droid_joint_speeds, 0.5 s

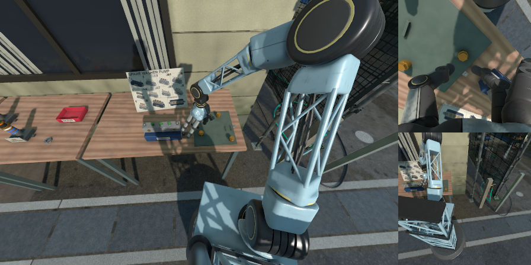R joints -3 33 40 114 -30 44 -82, 541 336 941, -1 0 -100, -79 61 1, 37, tips 0 -35 175, 30 122 159, 0 25 177, -30 121 160. Torso joints 486. Base. Camera 10 220 1626, 56 13 -82, 23 -97 0

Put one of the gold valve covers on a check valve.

[-0.05, 0.11, -0.08, 0.03, -0.11, -0.12, 0.01, 0.76, 0.000, 0.003, 0.002, 0.000, -0.004, 0.004, 0.000, 0.000, -0.001, 0.000, 0.003, -0.001, 0.000, 0.000, 0.000, 0.000]
